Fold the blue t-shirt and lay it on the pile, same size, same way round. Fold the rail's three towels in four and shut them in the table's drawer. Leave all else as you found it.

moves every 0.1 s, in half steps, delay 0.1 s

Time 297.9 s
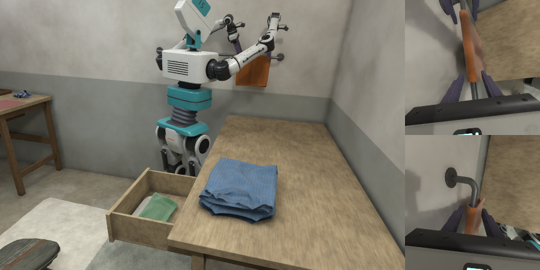C522 R619542723503596528477528407056e594515644 L572541734543589516478528407054e480514747

hold
R500500500500500500496 L500500500500500500496
hold
L500500500
L500500500500500500496
R500500500500500500496
L500500500500500500496
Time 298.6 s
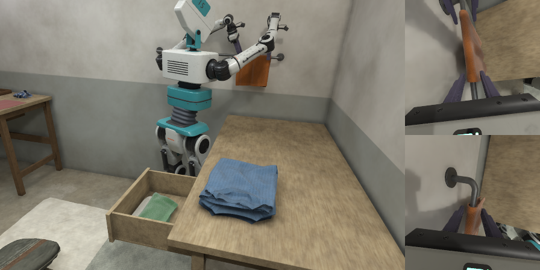C522 R619542723503596528477528407052e594515644 L572541734543589516478528407046e480514747

R500500500500500500496
L500500500500500500496
R500500500500500500496
L500500500500500500496
R500500500500500500496
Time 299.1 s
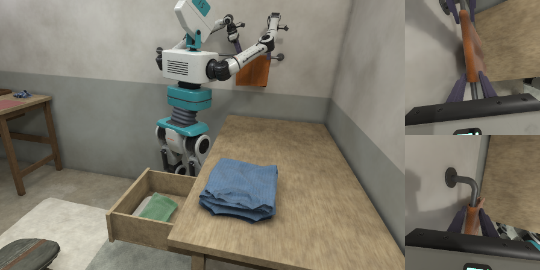C522 R619542723503596528477528407040e594515644 L572541734543589516478528407038e480514747

L500500500500500500496
R500500500500500500496
L500500500500500500496
R500500500500500500496
L500500498500500500496
